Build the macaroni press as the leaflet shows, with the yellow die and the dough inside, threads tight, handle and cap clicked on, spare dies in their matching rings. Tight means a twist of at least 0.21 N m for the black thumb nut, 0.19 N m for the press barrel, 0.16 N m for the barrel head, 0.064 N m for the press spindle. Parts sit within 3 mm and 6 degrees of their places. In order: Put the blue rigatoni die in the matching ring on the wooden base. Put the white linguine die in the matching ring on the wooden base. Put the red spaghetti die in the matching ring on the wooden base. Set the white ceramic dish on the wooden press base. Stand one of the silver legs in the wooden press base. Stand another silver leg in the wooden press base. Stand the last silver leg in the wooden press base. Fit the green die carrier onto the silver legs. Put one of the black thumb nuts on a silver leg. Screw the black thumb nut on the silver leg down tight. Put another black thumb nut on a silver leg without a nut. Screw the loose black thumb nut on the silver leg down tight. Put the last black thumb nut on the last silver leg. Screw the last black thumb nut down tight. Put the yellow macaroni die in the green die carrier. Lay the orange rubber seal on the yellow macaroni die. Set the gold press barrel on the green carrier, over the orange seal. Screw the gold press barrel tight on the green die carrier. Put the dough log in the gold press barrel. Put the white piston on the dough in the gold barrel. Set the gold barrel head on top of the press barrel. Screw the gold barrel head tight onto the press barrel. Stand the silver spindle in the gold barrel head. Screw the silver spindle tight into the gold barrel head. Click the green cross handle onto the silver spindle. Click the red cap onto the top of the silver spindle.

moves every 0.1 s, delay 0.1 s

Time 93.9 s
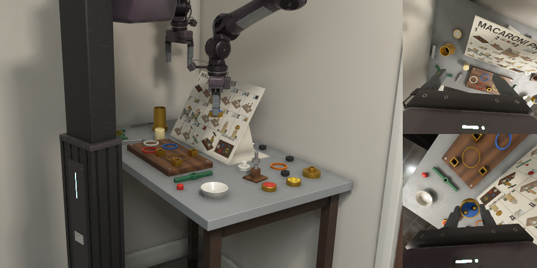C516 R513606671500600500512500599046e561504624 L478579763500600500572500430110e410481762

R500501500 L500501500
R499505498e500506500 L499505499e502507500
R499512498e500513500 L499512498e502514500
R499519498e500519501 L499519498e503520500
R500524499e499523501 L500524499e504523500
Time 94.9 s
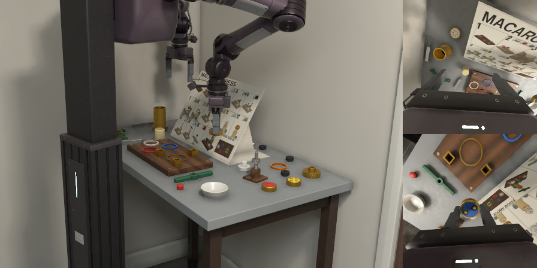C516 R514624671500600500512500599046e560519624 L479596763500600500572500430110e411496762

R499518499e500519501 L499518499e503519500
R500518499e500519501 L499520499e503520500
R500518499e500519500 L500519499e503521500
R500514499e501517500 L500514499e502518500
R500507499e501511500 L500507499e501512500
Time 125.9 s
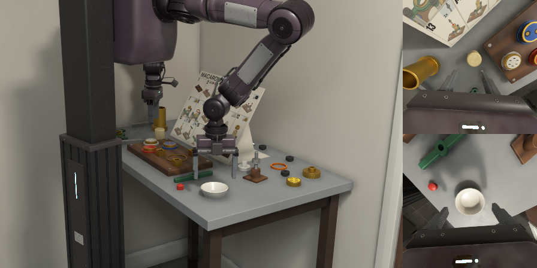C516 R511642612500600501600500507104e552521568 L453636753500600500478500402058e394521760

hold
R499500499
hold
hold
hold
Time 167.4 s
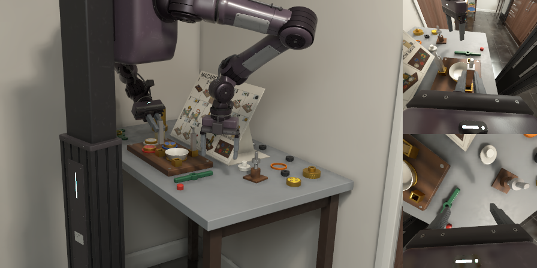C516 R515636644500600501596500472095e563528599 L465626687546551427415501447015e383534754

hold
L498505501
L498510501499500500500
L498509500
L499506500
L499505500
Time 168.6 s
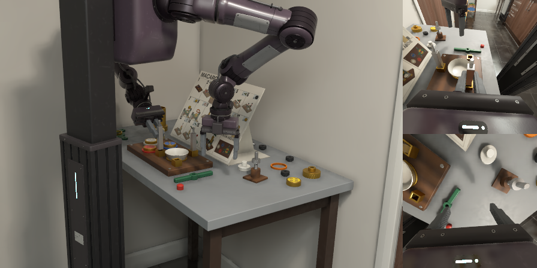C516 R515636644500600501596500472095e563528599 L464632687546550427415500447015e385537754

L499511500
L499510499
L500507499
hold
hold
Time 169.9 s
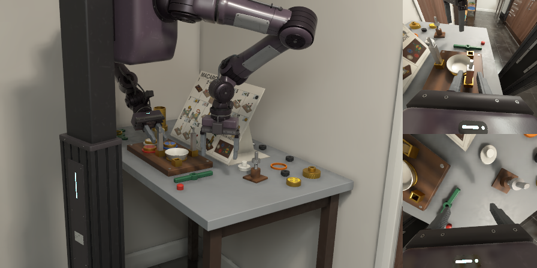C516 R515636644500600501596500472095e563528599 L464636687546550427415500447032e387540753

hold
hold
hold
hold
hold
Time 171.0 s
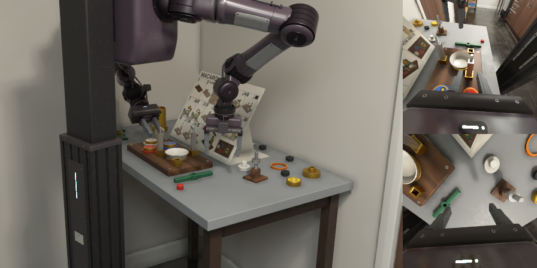C516 R519635647498600505600503493091e563525595 L459631696545555429416498445032e381532754

R518493513509470501496e495494478 L475487537509495514537
R519494512509470500496 L475491536510494514500
R519494513510471499496 L476493536511494514500
R519493514511471499496 L476495536512493515500
R519493514511471498496 L476496537513493515500
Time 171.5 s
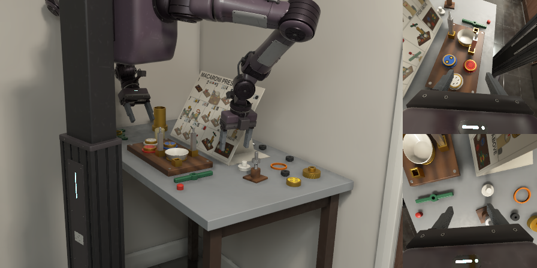C516 R529631655490598518588500547080e561521585 L446625716535576445424489436076e366520748

R519494513512471497496 L475498536513492514500
R518495512512472496496 L474499536513492514500
R519495513513472495496 L474500537513491513500
R519494513513472495496e501495501 L474501537513491512500
R518495513513472494496e502494503 L473503538514492512500
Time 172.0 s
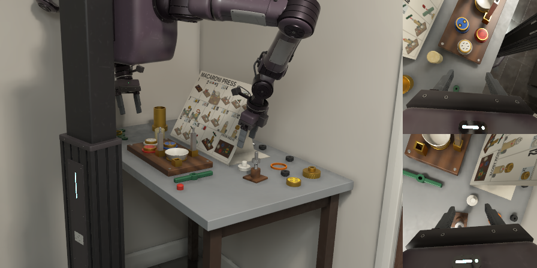C516 R539628663481593532551481584071e559519580 L432624736520593470439488422076e359516743

R517495513514473493496 L473504538513492511500
R517496513515473492496 L472505539512492509500
R517497513515474492496 L472507538512493508500
R515497513515474491496 L475507533509494507500
R515497513516474490496e501505505 L481506525506496504500
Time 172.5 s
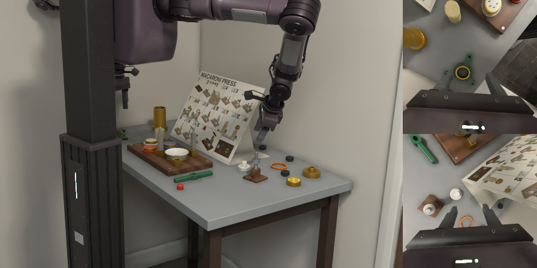C516 R549626671473586544500454589060e560518582 L417627757504600494453497412076e357515741

R515497513517475489496e502506506 L489503513
R514498513517476488496 L496500503502500501500
R514498513517476487496 L500499499
R514498513518476487496
R512499514518477486496
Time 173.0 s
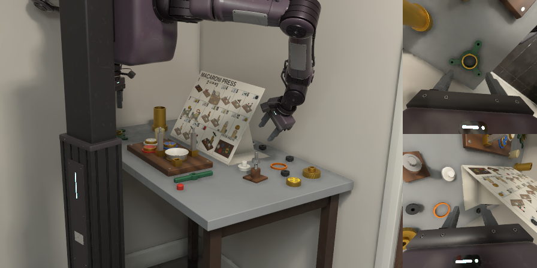C516 R557625679467577555451436559051e561520586 L412628764500600500456500410076e356515740

R512499514518478485496
R511499514519478485496
R511499514519479485496
R511499514519480484496
R510499515520481484496
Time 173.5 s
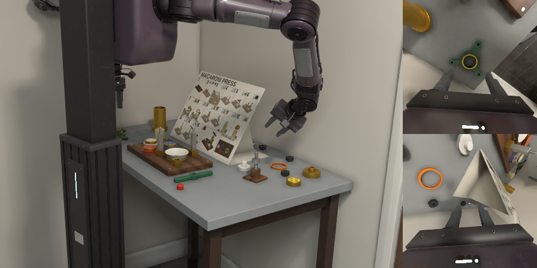C516 R564625687460565564419442508040e563523594 L412629764500600500456500410076e356515741

R510499515520481483496
R510498515520482483496
R510498515521483483496
R510499515521485483496
R509498513517488486496
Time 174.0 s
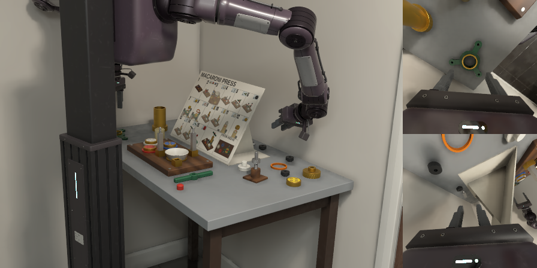C516 R570624696454552572411476461031e563529603 L412629764500600500456500410076e356515741

R506498509513491490496
R503499504507495494496
hold
hold
hold
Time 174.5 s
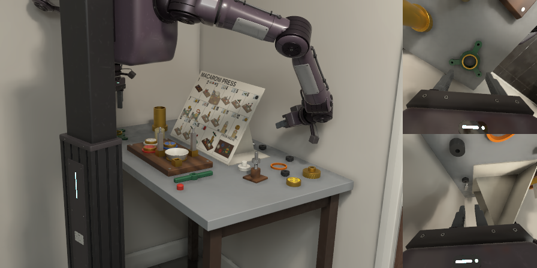C516 R573624700452545575416500446023e562535608 L412629764500600500456500410076e356515740

R500501499 L500502499
R500508499e499511501 L500508499e502508502
R499517499e499520500 L499516499e502517502
R499522499e499525502 L499522500e502522502
R500523499e498526504 L500524500e503523503
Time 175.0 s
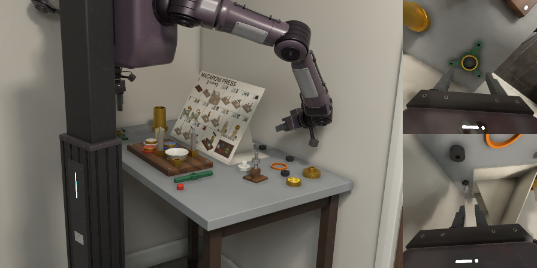C516 R573628700452546575416500446023e561539608 L412633764500600500456500410076e357518741

R499523499e499525503 L500523499e503522503
R499518499e500521501 L499518499e501521501
R499510499e501514499 L499510499e499517499
Re501506500
hold
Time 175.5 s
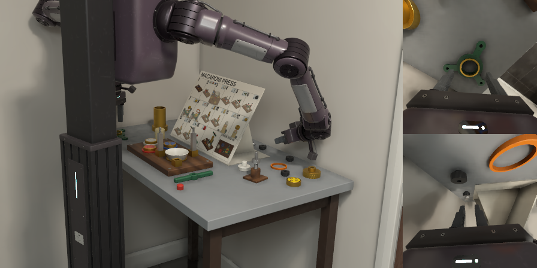C516 R573639700452545575416500446023e562550607 L412644764500600500456500410076e357529741

hold
hold
hold
hold
hold
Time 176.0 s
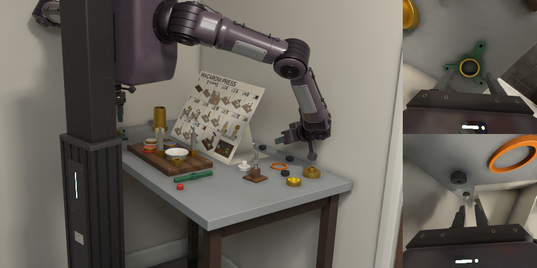C516 R573639700452546575416500446023e562550607 L412644764500600500456500410076e357530741

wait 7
R495500509
R489501520501500500500
R484503529
R482504533
R482505533
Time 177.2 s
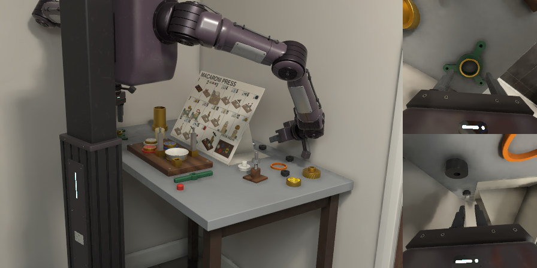C516 R568640710452545575416500446023e561552612 L412643764500600500456500410076e357530741

R484506531
R484506528501501500500
R485506527
R486506525
R487506523
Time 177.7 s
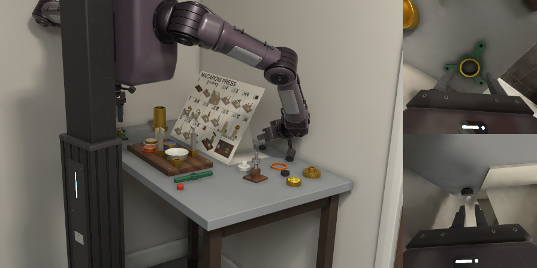C516 R559644727452544576416501446023e557558624 L412644764500600500456500410076e356530741

R488506520
R489505516
R493503511
R496502506
hold
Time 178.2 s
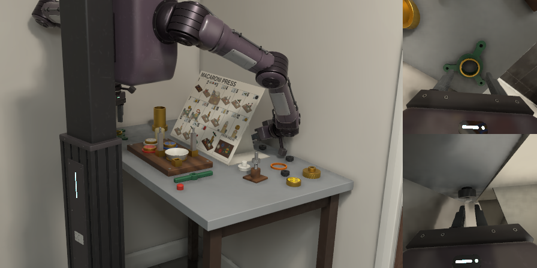C516 R554647736452544576416501446023e552562632 L412644764500600500456500410076e356530741

R498499499
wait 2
R500499499
hold
R499499499500500501500
hold
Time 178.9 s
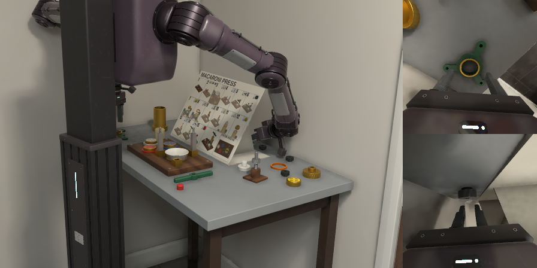C516 R554647737452544576416501446023e552563633 L412644764500600500456500410076e356530741

R500499498
hold
hold
hold
R500504499
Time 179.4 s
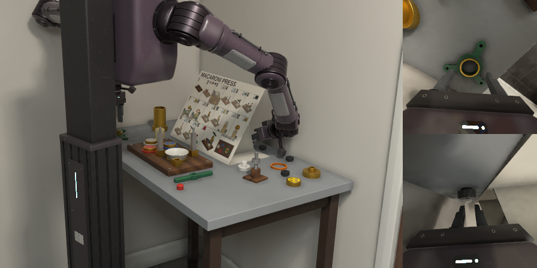C516 R553647737452544576416500446023e552563633 L412644764500600500456500410076e356530741

R500509499501501500500
R499510499
R499510499
R500507499
R500505498
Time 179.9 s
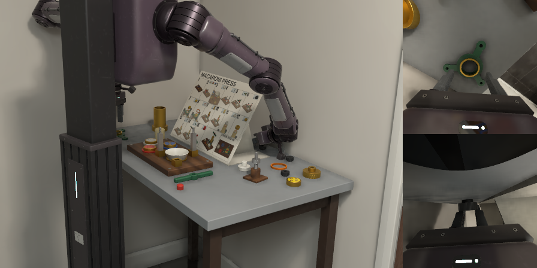C516 R553652737452543576415500447023e548567635 L412644764500600500456500410076e356530741

hold
hold
R500499499500500500478
hold
hold
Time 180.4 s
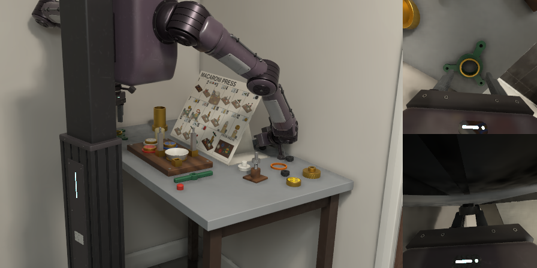C516 R554653737452543577415500447023e546569636 L412644764500600500456500410076e356530741

hold
hold
hold
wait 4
R499498498
hold
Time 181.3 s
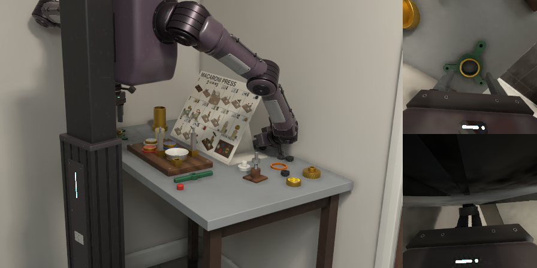C516 R554653737452543576415500447007e546569636 L412644764500600500456500410076e356530741

hold
hold
R501491497
R502483495
R504480492
R504483488
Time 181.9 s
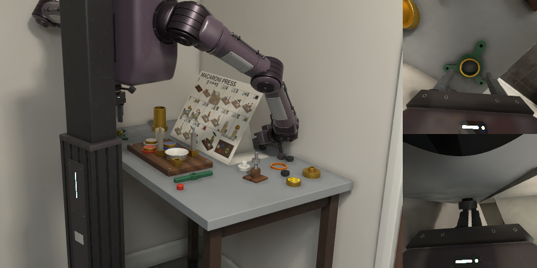C516 R554650736453544576415500447007e550565634 L412644764500600500456500410076e356530741

R507487486
R507491486
R504495490
hold
hold
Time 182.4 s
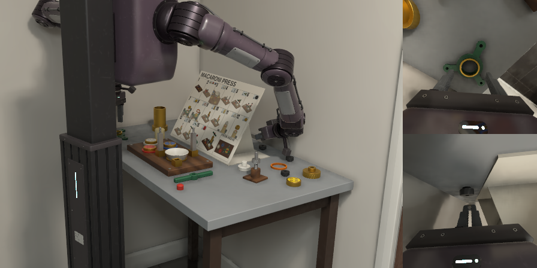C516 R557645730453544576415500447007e555560627 L412644764500600500456500410076e356530741

hold
hold
hold
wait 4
R502493491497503500500
R505488481494506500500
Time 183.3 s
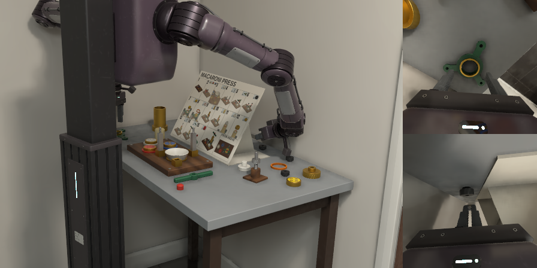C516 R557645730453544576415500447007e555560627 L412644764500600500456500410076e356530741

R509483471490508501500
R509481464487509503500
R509480461486510504500
R508482460485511504500
R506484460485511505500
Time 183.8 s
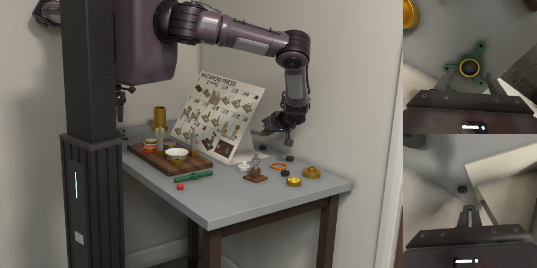C516 R561637715463558572408489463007e564543611 L412644764500600500456500410076e356530741

R503485460484512506500
R500487459483512507500e498483471
R497487459483512507500e496485472
R492488460482513507500e496487476
R488489462481514507500
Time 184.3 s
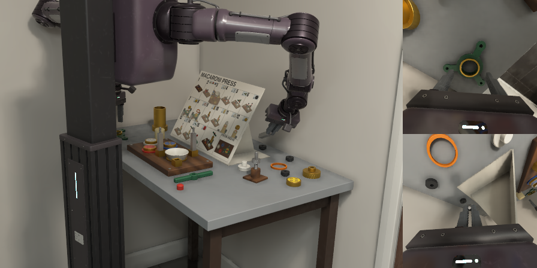C516 R563629693471576559405471491007e563530593 L412644764500600500456500410076e357530741

R483490464481514507500
R479491465482514507500
R474491468482514506500
R470491471481513506500
R467491475481513505500
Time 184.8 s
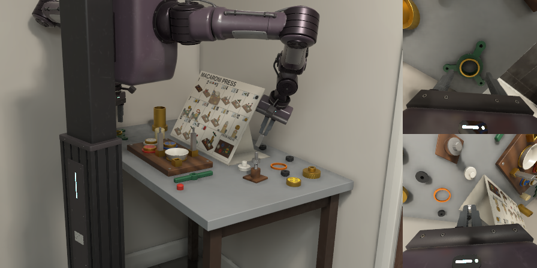C516 R553624674475590537411464527007e560526582 L412644764500600500456500410076e357529741

R464491478482512504500
R461491481483512504500e505492517 Le501501501
R458491483483511503500
R456491486483510502500
R455492489484509502500
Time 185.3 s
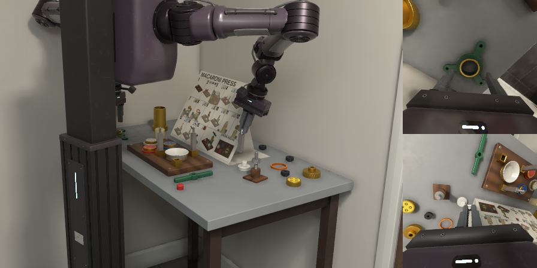C516 R533619662474596511423473558007e562523588 L412644764500600500456500410076e357530741

R453492492485509502500
R452493495486508502500
R451494498487508502500
R450495501488508503500
R449497503489507503500e495505552
